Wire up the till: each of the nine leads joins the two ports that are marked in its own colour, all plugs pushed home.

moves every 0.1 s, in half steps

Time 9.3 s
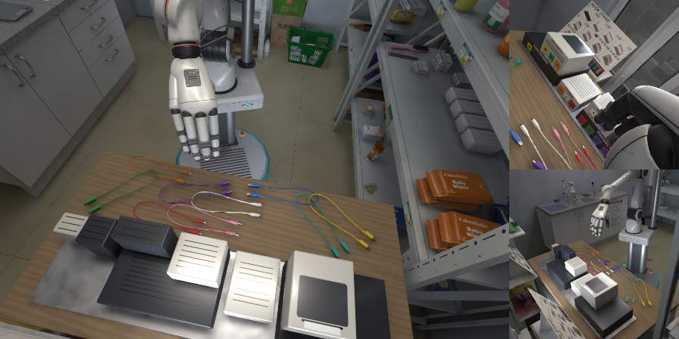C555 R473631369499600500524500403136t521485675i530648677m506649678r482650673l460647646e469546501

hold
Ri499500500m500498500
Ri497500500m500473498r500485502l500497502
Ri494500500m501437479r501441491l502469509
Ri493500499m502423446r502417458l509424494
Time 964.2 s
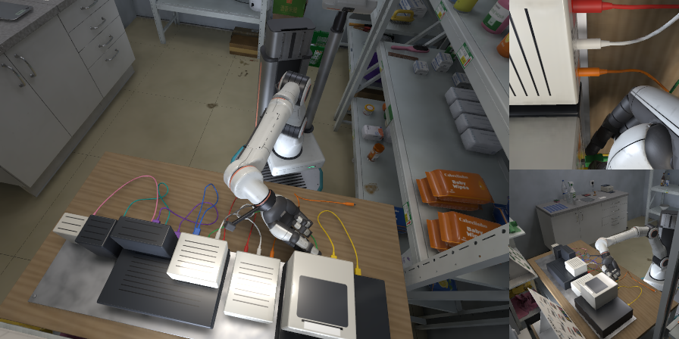C555 R548676298573506432517595527000t510560673i523583678m509564589r486561579l469559572e541638430

R506492498t513510498i502482494
Rt513510498i502483494
R504494499t507511497i502484495
Rt503511496i502485495
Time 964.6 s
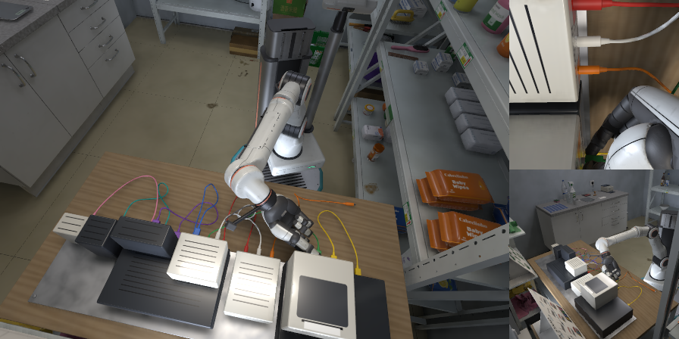C555 R549676298573506432517595527000t516556676i523583678m509564589r486561579l469559572e542638431

hold
Rt502512495i502486495
Rt501510497i501490497
R500496500t501503499i501497499
R500498500t501500500i500501500
Rt501499500i500501500
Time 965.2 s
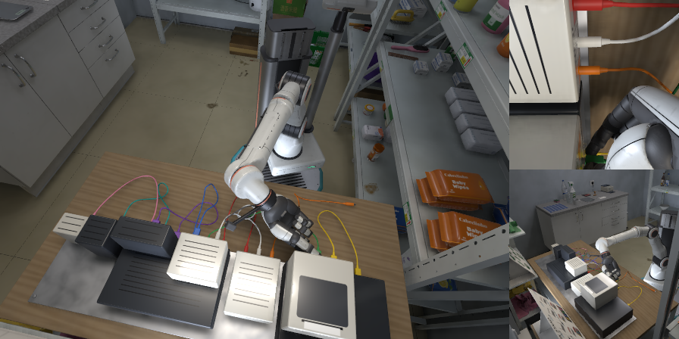C555 R549676297573506432517595527000t515555675i523584678m509564589r486561579l469559572e542638430

R501498502t501498500i500501500
R502498506t501497500i500502500
R503500512497500502500t500497500i499503500
R506502520487498509500
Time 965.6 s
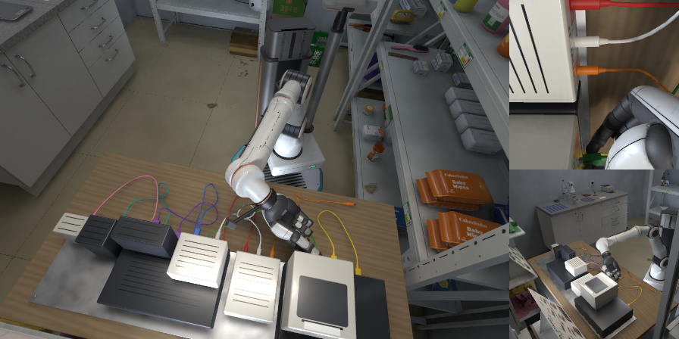C555 R549676298573505432517595526002t516552675i523587678m509564589r486561579l469559572e542637432

R509502528478496517500
R508502530473496521500
R507502529473496521500t502497501i500498500m500501504r500499502l500499502
R503502519484498513500t503497501m500501506
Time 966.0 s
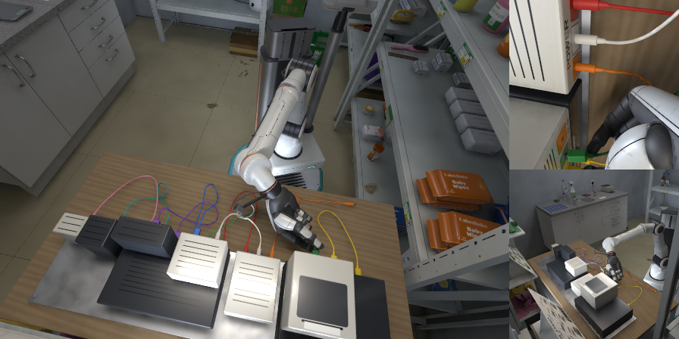C555 R551677305575503434502600506005t517550676i522587679m509564591r486561580l468559573e547632442

Rt504497501m500497511r500497508l501497507
R500498500500500500500m500499507r500498505l501499504
R500498500500500500500t502499500r500496506l501498507
Rm499500503r500497505l501499506
